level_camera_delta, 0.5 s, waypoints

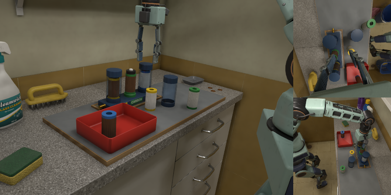R 17 186 913, 1 100 -1, 87 -1 -50, 56. Base. Camera 1268, 3 36 93, 100 -7 0

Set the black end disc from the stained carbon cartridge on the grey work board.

R440535500500523500500 B500500500
